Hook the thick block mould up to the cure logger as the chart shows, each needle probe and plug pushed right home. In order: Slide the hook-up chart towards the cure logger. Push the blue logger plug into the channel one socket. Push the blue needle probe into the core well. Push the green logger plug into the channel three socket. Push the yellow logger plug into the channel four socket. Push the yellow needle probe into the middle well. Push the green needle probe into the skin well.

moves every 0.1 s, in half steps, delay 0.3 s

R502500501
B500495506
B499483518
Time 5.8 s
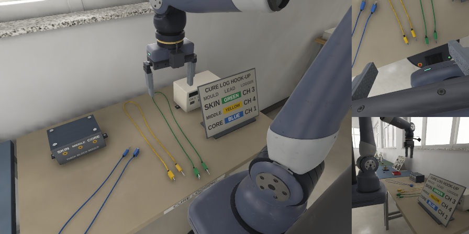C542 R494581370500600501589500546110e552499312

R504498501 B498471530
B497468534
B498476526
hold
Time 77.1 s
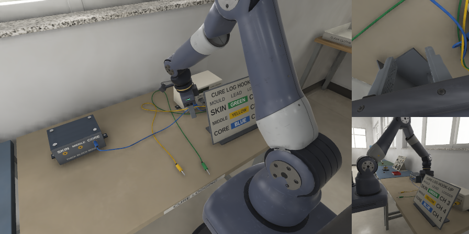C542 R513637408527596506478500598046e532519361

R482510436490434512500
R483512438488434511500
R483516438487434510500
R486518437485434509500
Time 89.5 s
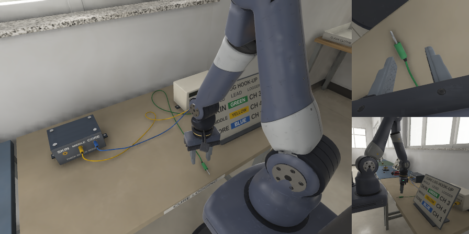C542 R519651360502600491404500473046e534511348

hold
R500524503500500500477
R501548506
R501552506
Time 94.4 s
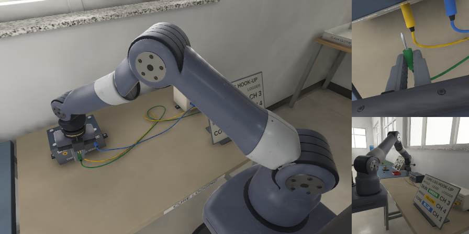C542 R412645357481598498583517553012e491541337

R461520497
R481524498
R493516502
R498504506500500500500
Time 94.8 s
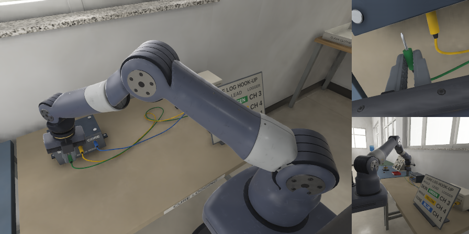C542 R404646356481598498584517552012e486551337

R496496512
R493496515
R494498511
R499498504
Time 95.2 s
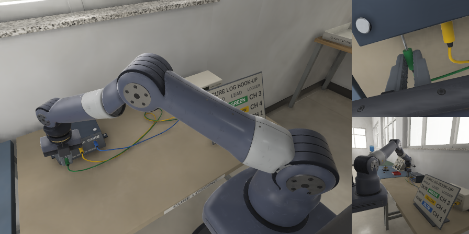C542 R399650357481598498584517552012e484556338

hold
hold
R494498511
R487498523
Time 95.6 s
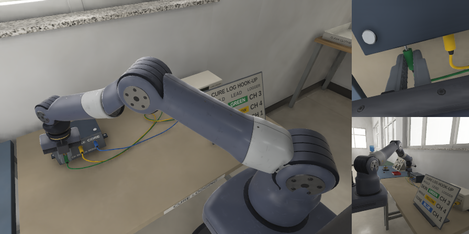C542 R398650359481598498584517552012e483558339

R483498527
R485498524
R485498524
hold
hold
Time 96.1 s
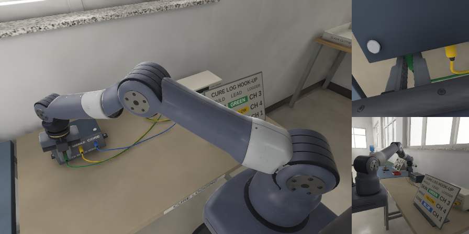C542 R396650361483598497584516552012e482563340

R498498506
R499498502
hold
R500498503502500501512
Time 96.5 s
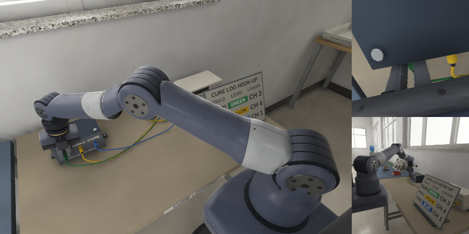C542 R395650363483598497584517552012e482565341

hold
hold
hold
R503494497
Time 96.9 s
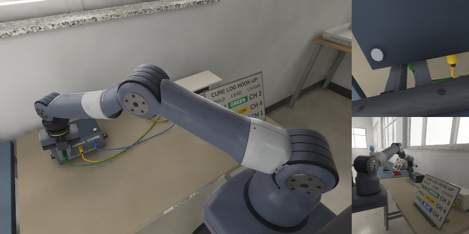C542 R395650363482598497584517552013e482564341

R505482497
R510470498
R521460496
R533450491501502496540
